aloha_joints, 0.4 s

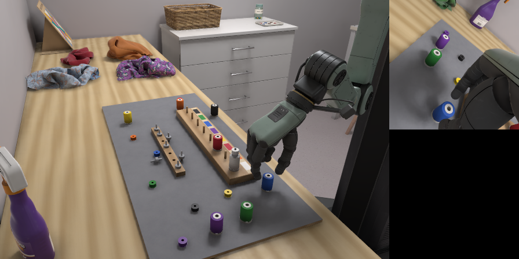R joints -32 3 121 -17 -90 23, 514 217 61, 1 0 -100, 100 6 1, 23, tips 19 27 148, 20 86 150, 8 53 90, -14 49 79. Torso joints 617. Camera 867 746 512, -26 -83 -48, -95 30 0
[-0.552, 0.055, 2.119, -0.294, -1.576, 0.399, 0.20, 0.019, 0.027, 0.148, 0.020, 0.086, 0.150, 0.008, 0.053, 0.090, -0.014, 0.049, 0.079, 0.617]

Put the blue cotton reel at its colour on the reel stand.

[-0.552, 0.038, 2.092, -0.295, -1.531, 0.413, 0.08, 0.019, 0.038, 0.148, 0.021, 0.076, 0.150, 0.008, 0.053, 0.090, -0.014, 0.049, 0.079, 0.617]
